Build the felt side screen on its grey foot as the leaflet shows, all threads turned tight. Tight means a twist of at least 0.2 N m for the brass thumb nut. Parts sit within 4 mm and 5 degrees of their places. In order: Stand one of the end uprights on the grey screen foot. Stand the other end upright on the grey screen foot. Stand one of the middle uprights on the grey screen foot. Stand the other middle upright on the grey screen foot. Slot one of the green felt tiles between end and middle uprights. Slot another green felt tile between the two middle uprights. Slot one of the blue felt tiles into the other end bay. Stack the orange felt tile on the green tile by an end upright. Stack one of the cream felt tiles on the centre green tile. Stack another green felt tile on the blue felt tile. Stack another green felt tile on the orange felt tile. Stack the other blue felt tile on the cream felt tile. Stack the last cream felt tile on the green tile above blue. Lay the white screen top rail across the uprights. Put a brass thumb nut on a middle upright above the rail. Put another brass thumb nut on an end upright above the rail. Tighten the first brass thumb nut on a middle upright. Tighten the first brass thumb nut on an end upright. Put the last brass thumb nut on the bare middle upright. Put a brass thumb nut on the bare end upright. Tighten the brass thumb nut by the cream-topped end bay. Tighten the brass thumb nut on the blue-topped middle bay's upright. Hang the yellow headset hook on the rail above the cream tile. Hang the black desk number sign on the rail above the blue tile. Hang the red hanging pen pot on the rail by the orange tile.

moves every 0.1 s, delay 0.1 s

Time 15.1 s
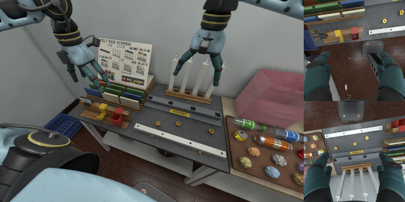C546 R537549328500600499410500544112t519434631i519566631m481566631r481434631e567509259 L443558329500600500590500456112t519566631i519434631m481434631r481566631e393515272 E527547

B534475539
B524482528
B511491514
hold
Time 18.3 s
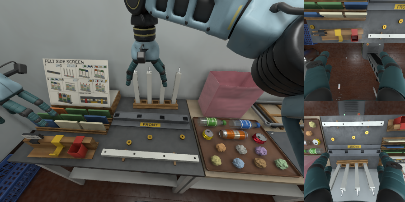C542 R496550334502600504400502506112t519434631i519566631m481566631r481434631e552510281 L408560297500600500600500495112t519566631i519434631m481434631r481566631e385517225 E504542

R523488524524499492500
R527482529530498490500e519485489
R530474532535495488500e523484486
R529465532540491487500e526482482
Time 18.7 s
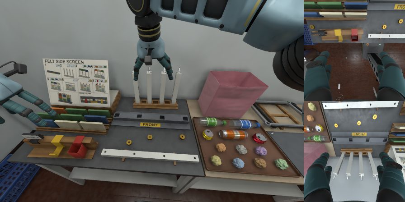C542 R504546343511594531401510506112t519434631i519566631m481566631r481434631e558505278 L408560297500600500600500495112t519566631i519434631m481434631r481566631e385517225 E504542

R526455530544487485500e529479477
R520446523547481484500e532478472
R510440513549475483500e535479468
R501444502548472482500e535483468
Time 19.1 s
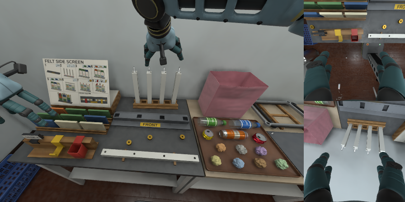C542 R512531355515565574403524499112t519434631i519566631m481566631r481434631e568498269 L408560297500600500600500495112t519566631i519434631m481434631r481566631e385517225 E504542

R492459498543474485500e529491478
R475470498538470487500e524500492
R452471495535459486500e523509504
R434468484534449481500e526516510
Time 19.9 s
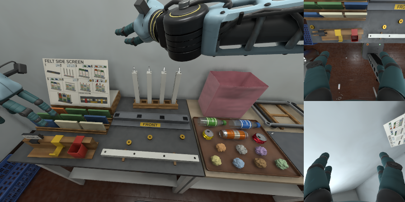C542 R482506344438494578447576463112t519434631i519566631m481566631r481434631e586502268 L408560297500600500600500495112t519566631i519434631m481434631r481566631e385517225 E504542

R475528428543454458500e530528510
R492544435543460455500
R508558448544466452500
R523566464543473451500e527530506
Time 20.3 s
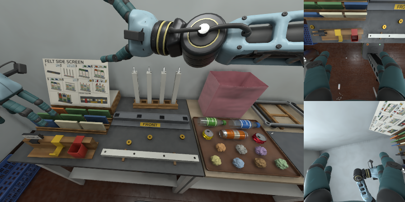C542 R473516320407505536503600494112t519434631i519566631m481566631r481434631e596510270 L408560297500600500600500495112t519566631i519434631m481434631r481566631e385517225 E504542

R535569482542479451500e525530505
R546567500541486452500e523529503
R554561515539492453500e521527501
R560552526537497455500e519524499
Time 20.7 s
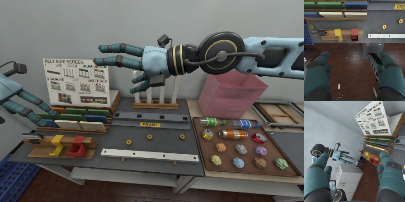C542 R484539314413541526549575546112t519434631i519566631m481566631r481434631e604519271 L408560297500600500600500495112t519566631i519434631m481434631r481566631e385517225 E504542

R563540534534502457500e517520497
R565529537531506461500e514518496
R563519537528509465500e512516496
R560510534524510469500e511514496
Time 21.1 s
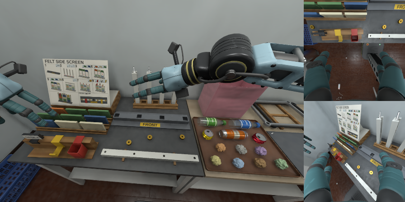C542 R505553326438562548573523565112t519434631i519566631m481566631r481434631e610526269 L408560297500600500600500495112t519566631i519434631m481434631r481566631e385517225 E504542

R555503530521511473500e509512496
R548499525518511478500e507510497
R539496520515510483500e506508497
R531496514511508487500e504506498
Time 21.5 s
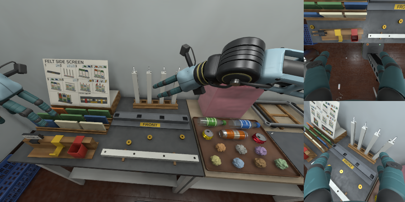C542 R523555336463563569581485557112t519434631i519566631m481566631r481434631e613530268 L408560297500600500600500495112t519566631i519434631m481434631r481566631e385517225 E504542

R521497509507506491500e502503499
Re501502500
R505498501
hold
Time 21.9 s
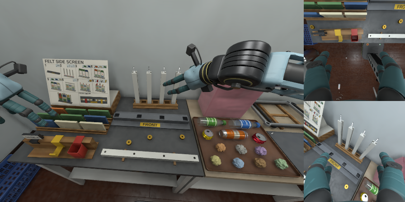C542 R529554340474560576582473550112t519434631i519566631m481566631r481434631e613531267 L408560297500600500600500495112t519566631i519434631m481434631r481566631e385517225 E504542

R501499499
hold
hold
hold
hold
R501499498
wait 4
L499501499501499500500
L497504501502497499500e494509499
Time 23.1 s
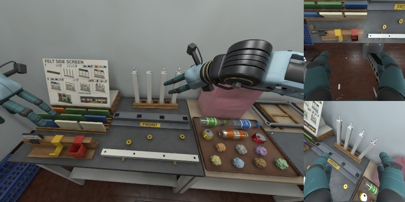C542 R530553340474560576582473550112t519434631i519566631m481566631r481434631e613531267 L408560297500600500600500495112t519566631i519434631m481434631r481566631e385517225 E504542

L495509504505494497500e489520499
L494514508507492496500e484531501
L496519513509491494500e481541505
L502522520511491494500e480549512
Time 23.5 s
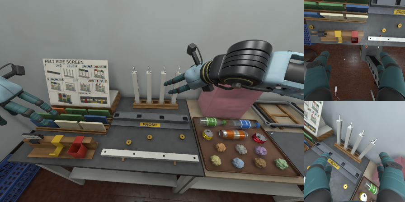C542 R530553340474560576582473550112t519434631i519566631m481566631r481434631e613531267 L406563299503600506600496501112t519566631i519434631m481434631r481566631e380526225 E504542

L511523528512491494500e482552523
L524521536514493495500e486552535
L538515543516496496500e490549546
L552506547518499498500
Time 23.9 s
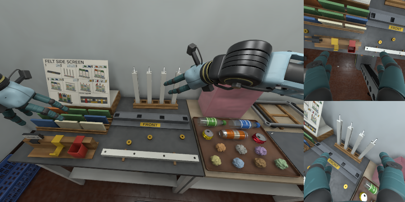C542 R530553340474560576582473550112t519434631i519566631m481566631r481434631e614531267 L410571309509598520599489510112t519566631i519434631m481434631r481566631e375543234 E504542

Re500501500 L563495547520501501500e505527563
L570485544522502503500e513514565
L572475538524504505500e518498562
L571470530525505507500e522485556
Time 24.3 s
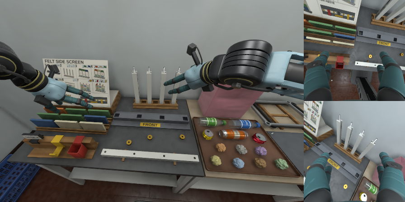C542 R530553340474560576582472550112t519434631i519566631m481566631r481434631e613531267 L430570326508591540599488507112t519566631i519434631m481434631r481566631e378550256 E504542

L565468522525505507500e524476547
L556469515523504507500e522474537
L545473510520504506500e521474528
L533479505515503505500e516479519
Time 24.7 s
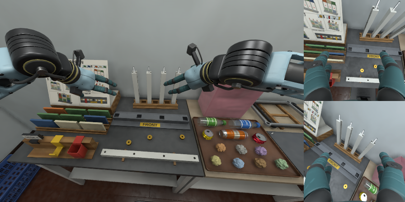C542 R530553339474560576582473550112t519434631i519566631m481566631r481434631e613531267 L450559334503578563600496500112t519566631i519434631m481434631r481566631e385542270 E504542

L521486502510502503500e509485510
Le505492505
hold
hold
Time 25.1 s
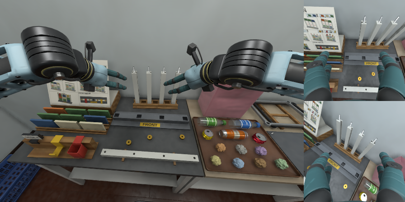C542 R530553339474560576582473550112t519434631i519566631m481566631r481434631e613531267 L457555336502571571600500498112t519566631i519434631m481434631r481566631e387538272 E504542

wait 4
L500499498
hold
hold
L501499498
hold
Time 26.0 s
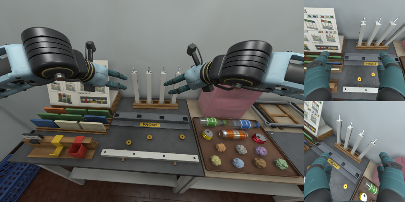C542 R530554339474560576582473550112t519434631i519566631m481566631r481434631e613531267 L457555336502571571600500497112t519566631i519434631m481434631r481566631e387538272 E504542

hold
hold
R503500499500501500500t500512500i500488500m500488500r500512500 L503500501501500500500t500488500i500512500m500512500r500488500
R506500499500502501500 L508501505
R510501500500504502500t500511500i500489500m500489500r500511500 L517503512502500500500t500489500i500511500m500511500r500489500
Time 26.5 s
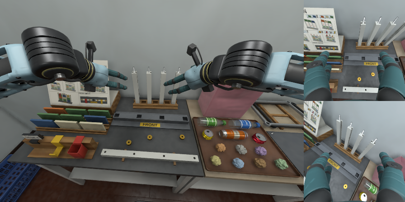C542 R530554340475560576583473549105t519440632i519561632m481561632r481439632e614531267 L458555336502570571600500497105t519560632i519439632m481439632r481561632e388538273 E504542

R514501501500505503500t500510499i500490499m500490499r500510499 L526505519503500500500t500489499i500510499m500510499r500490499
R519501502500507504500t500511500i500489500m500489500r500511500 L535507525503500500500t500489500i500511500m500511500r500489500
R525501503499509504500t500511500i500489500m500489500r500511500 L541509529504500500500t500489500i500511500m500511500r500489500
R530502504499511505500t500512500i500489500m500488500r500511500 L545510532505500500500t500488500i500512500m500512500r500488500
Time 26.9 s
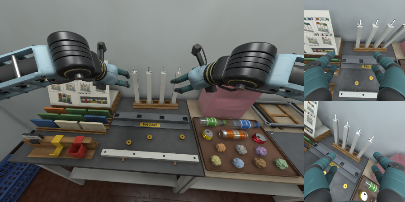C542 R535554340477559577587476544079t519453631i519548631m481548631r481452631e616533264 L466557343502569573600500498078t519546631i519452631m481452631r481548631e396537282 E504542

R534503505500513506500t500512500i500489500m500489500r500511500 L546510533505500500500t500488500i500511500m500511500r500489500
R536503505500514507500t500511500i500489500m500489500r500511500 L547510533505500500500t500489500i500511500m500511500r500489500
R537503505500514507500t500505500i500490500m500490500r500510500 L547510533505500499500t500495500i500510500m500510500r500490500
R537502505500514507500t500504500i500495500m500495500r500505500 L547510534506500499500t500496500i500505500m500505500r500495500
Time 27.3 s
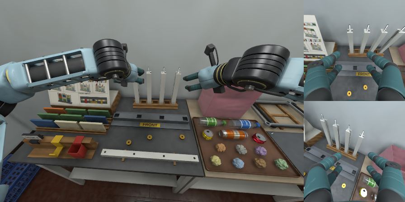C542 R546555342484558580593483531053t519467631i519536631m481536631r481464631e620536259 L481560355501565576600501498053t519533631i519464631m481464631r481536631e410537293 E504542

R537503504501514507500i500498500m500499500 L546510534506501499500t500499500i500501500m500501500r500499500
R537503505501514507500t500507498i500492498m500492498r500508498 L546510534506501499500t500493499i500508499m500508499r500492499
R536503504501514507500t500501500i500499500m500499500r500501500 L545509533505501499500t500499500i500501500m500501500r500499500
R533502504501513507500i500499500m500499500r500501500 L546510533505500499500t500495499i500509499m500509499r500491499
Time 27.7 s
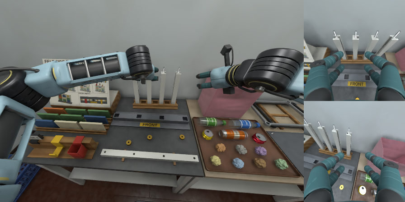C542 R559556345492557582598491516043t519471630i519530631m481530631r481470631e623540254 L496564367501561579600500498043t519529631i519470631m481470631r481530631e425538300 E504542

R530502504502512506500 L545510533505500500500t500502500i500499500m500499500r500501500
R525501503502510505500 L541509531505500500500t500502500
R519501502501508504500 L535507526505500499500
R513500501501506503500 L526505519504501499500
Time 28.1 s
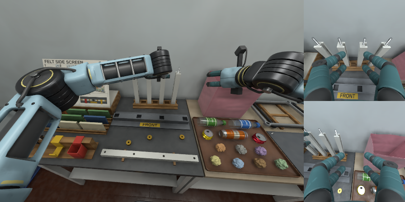C542 R569557346499555583600498503045t519470631i519531631m481531631r481470631e625542250 L510567378501558582600501499042t519530631i519471631m481471631r481529631e441541302 E504542

R509500501501504502500 L518503513503501499500
L509501507
hold
hold
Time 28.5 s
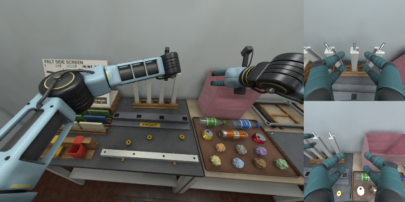C542 R572557347501555584600500498045t519470631i519531631m481531631r481469631e625543249 L516568383501555583600500498044t519530631i519470631m481470631r481530631e447542302 E504542

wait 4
R498499499 L498499499
R497498499
hold
L498499499
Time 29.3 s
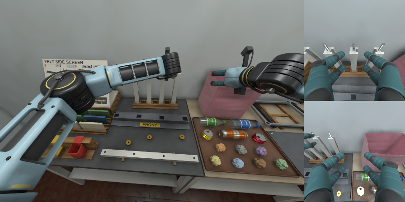C542 R572557347501555584600500498045t519470631i519531631m481531631r481469631e625543249 L517568383502555583600500498044t519530631i519470631m481470631r481530631e447542302 E504542

hold
hold
L499506501
L499514503
L499527508
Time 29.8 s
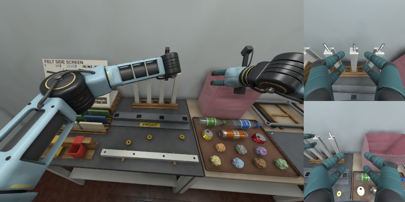C542 R572557347501555584600500498045t519470631i519531631m481531631r481469631e625543250 L516569383502555583600500498044t519530631i519470631m481470631r481530631e447543302 E504542

L498539511
L498548514500499500500
L498552515
L499550515
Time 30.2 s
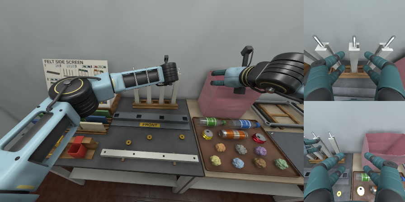C542 R572557347501555584600500498045t519470631i519531631m481531631r481469631e625543249 L516582388501555583600500499044t519530631i519470631m481470631r481530631e450550303 E504542

L499545516
L499535516
L498525515t500494500i500506500m500506500r500494500
L499516514t500498500i500503500m500503500r500497500
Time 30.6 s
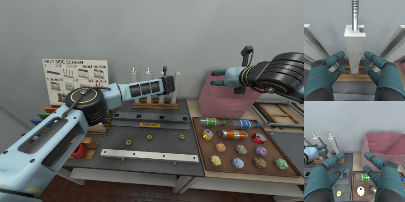C542 R572557347501555584600500498045t519470631i519531631m481531631r481469631e625543249 L516597393501555583600500499044t519530631i519470631m481470631r481530631e455556302 E504542

L499510512t500491498i500515497m500515497r500485497
L499506508t500495500i500505500m500505500r500495500
Li500504500m500504500r500496500
L498500500t500500501i500497501m500498501r500502501
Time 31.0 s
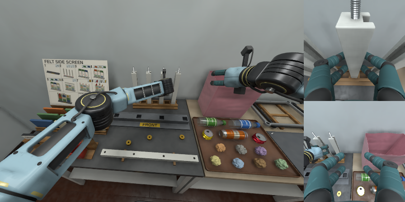C542 R572557347501555584600500498045t519470631i519531631m481531631r481469631e625543249 L516600397501555583600500499028t519523630i519478630m481478630r481522630e459558301 E504542

Lt500494498i500513496m500513496r500487496
Lt500485494i500525490m500525490r500475490
Lt500479491i500533483m500533483r500466483
R498499499500499500500 L499496499i500531484m500531484
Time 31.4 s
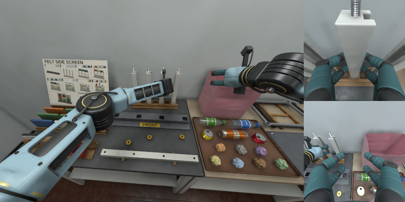C542 R572557347501555584600500498045t519470631i519531631m481531631r481469631e625543249 L516601398501555583600500499024t519521630i519480630m481480630r481520630e459559301 E504542

R497499499500497500500 L499490499r500468484
R494499500500494500500 L498481497
R491499502500489500500 L498474493500502500500
R487498503500484500500 L497471481500505500500
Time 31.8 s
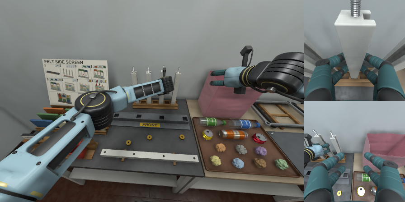C542 R570557348496555583600500504045t519470631i519531631m481531631r481469631e625543249 L516596397501555583600500498023t519520629i519481630m481480630r481520630e457556301 E504542

R484498504500481500500e501500497 L496473465500510500500
R482498505500479500500e500498499 L494479456500516500500
R481497505501478500500 L494485458500520500500
R481497505501477500500 L495491466500523500500
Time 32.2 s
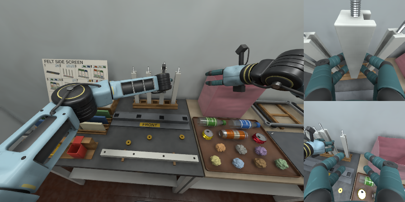C542 R565557349478555580596500527045t519470631i519531631m481531631r481469631e625543248 L516589386514555582599500483023t519520629i519481630m481480630r481520630e441551303 E504542

R482498506501477500500 L498495475500525500500
R483498506500477500500e499501506 L499497481499525500500e466495495
R482497506500477500500 L499498484499525500500e471494495
R482497506500478500500 L499498485500525500500
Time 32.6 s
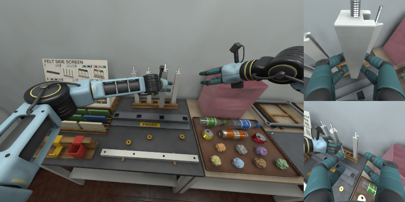C542 R559556351457555571586500551045t519470631i519531631m481531631r481469631e624542250 L516587378536556575590500457023t519520629i519481630m481480630r481520630e428549302 E504542

R481497506501478500500 L498498485500525500500
R481498506501477500500 L498499485500525499500
R481498507501477500500 L499499486500526499500
R481498507500477500500 L500498486500526499500
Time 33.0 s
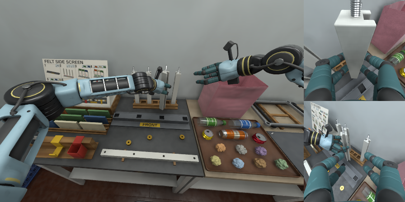C542 R552556354441555558570500571045t519470631i519531631m481531631r481469631e622543256 L517588373555556562574500433023t519520629i519481630m481480630r481520630e421548300 E504542

R482498507500477500500 L500497487500525500500
R481498506500477501500 L499497487500525500500
R481498506501477501500 L500497487500525499500
R481497506501478501500 L500497487500525499500
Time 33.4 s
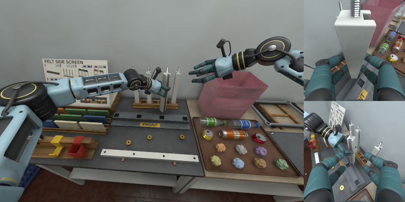C542 R546556356427555541549501587045t519470631i519531631m481531631r481469631e617543265 L517587369570556544553500415023t519520629i519481630m481480630r481520630e418549298 E504542

R481498506501478500500 L501497486500525498500
R480498506500478500500 L501497486500526499500
R480498506500477500500 L501498486500526499500
R481498506500478500500 L501498487500525499500
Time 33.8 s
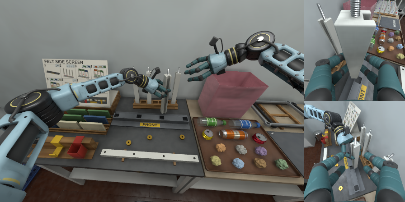C542 R540555358419555521525500597045t519470631i519531631m481531631r481469631e609544276 L518587364580556522526500403023t519520629i519481630m481480630r481520630e419557299 E504542

R482498506501480500500 L501498487500523499500
R485498504501484500500 L501498488500519499500
R489499502500488500500 L501498491501515499500
R493499500500492500500 L500498493
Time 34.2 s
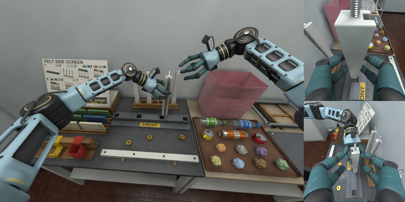C542 R535555359417555504505500600045t519470631i519531631m481531631r481469631e598544284 L518587360583555503503500400023t519520629i519481630m481480630r481520630e424560300 E504542

L500498495500505500500
hold
hold
L500499499
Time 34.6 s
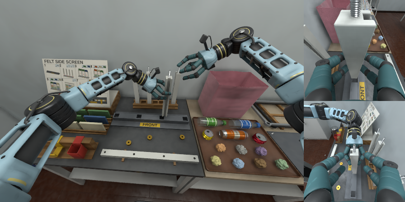C542 R534555359416555501501500600045t519470631i519531631m481531631r481469631e596543286 L519586360583555499499500400023t519520629i519481630m481480630r481520630e425561300 E504542

Lt500482493m500531484
hold
hold
R499499498
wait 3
R496504498
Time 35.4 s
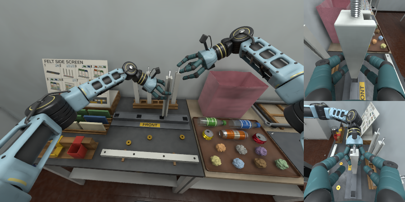C542 R534555359416555501501500600045t519470631i519531631m481531631r481469631e596543286 L519586360583555499499500400023t519520629i519481630m481480630r481520630e425561300 E504542

R492509498500501500500
R486518499
R481525498500501501500
R478527498500501501500
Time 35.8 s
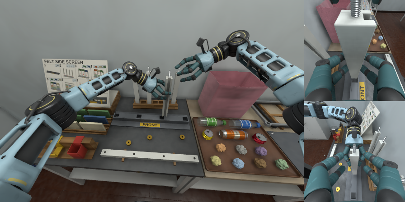C542 R530560360416555501502500600045t519470631i519531631m481531631r481469631e596546286 L519586360583555499499500400023t519520629i519481630m481480630r481520630e425561300 E504542

R478525498
R480520499500501500500
R482515499500501500500t500506500i500494500m500494500r500506500e494504504
R484511499t500503499i500496499m500496499r500504499e493502505
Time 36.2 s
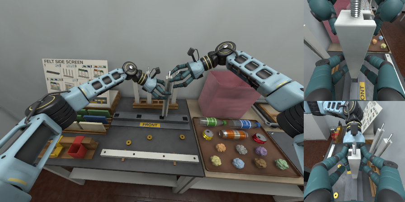C542 R524567359416554502503501600044t519471631i519530631m481530631r481470631e596549287 L519586360583555499499500400023t519520629i519481630m481480630r481520630e425561300 E504542

R487507499t500510497i500485496m500485496r500515496e495501502
R492504499t500505500i500495500m500495500r500505500 L500499498
R496502498i500496501m500496501r500504501
Rt500498501i500501501m500501501r500500501
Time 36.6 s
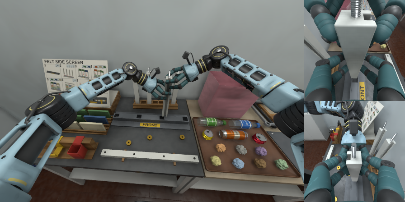C542 R521570360416554502503501600029t519478631i519522630m481522630r481477630e595550287 L519587360583555499499500400023t519520629i519481630m481480630r481520630e425561300 E504542

Rt500507498i500486496m500486496r500514496
Rt500516493i500473488m500473488r500526488
Rt500521491i500468484m500468484r500532484
L499499499
hold
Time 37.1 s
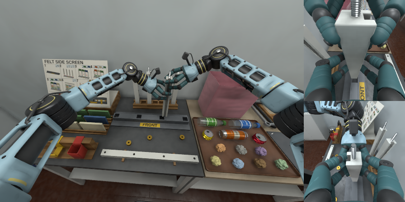C542 R520570360416554502503501600024t519480629i519520630m481520630r481480630e595550287 L519587360583555499499500400023t519520630i519481630m481480630r481520630e425561300 E504542

Rt500518493
R500499498
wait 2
Lt500491498i500516494m500517494r500483494
Lt500499500i500499500m500499500r500499500
Lt500502500i500498500m500498500r500502500
Lt500504500i500496500m500496500r500504500
R500498498 Lt500507500i500492500m500492500r500508500
Lt500509500i500491500m500492500r500509500
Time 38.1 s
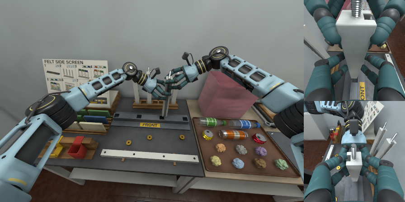C542 R521570360416554502503501600024t519480629i519520630m481520630r481480630e595550287 L519587360583555499499500400030t519524630i519478630m481477630r481524631e425561300 E504542

Lt500505501i500493501r500506501
Lm500497501
Lr500501500
hold
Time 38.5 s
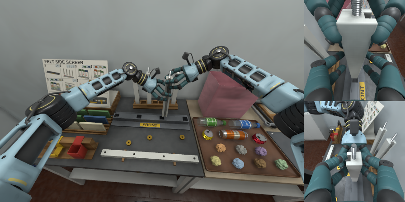C542 R521570359416554502503501600024t519480629i519520630m481520630r481480630e595550287 L519587360583555499499500400044t519530631i519469631m481470631r481531631e425561300 E504542

L496498498
L491497499
R500499498500501500500 L479493500500499500500
R501499497500504500500 L465489502500497500500
R504499497500508500500 L460487504500492500500m500499500
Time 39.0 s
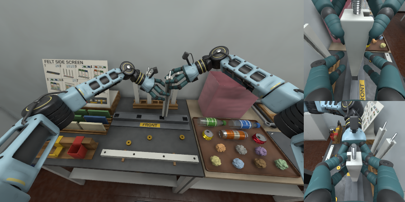C542 R521570359416554503505501600024t519480629i519520630m481520630r481480630e596550287 L513585360583555500500500400044t519530631i519469631m481470631r481531631e421560299 E504542

R507498496500513500500 L465487507500486500500
R510498495500518500500 L476488508501481500500
R512498494500521500500 L486490509501478500500
R514498494500523500500 L492490509500476500500
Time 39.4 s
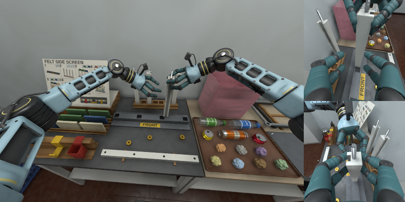C542 R524570359418555519523501597024t519480629i519520630m481520630r481480630e604549281 L504582364582556516519500402044t519530631i519469631m481469631r481531631e411558295 E504542

R514497494500524500500 L494491509500476500500
R513497494500524500500 L495491509500476500500
R513497494500524500500 L494492509500476500500e493478496
R512497494500524500500e514482479 L495492509500476499500e495474497
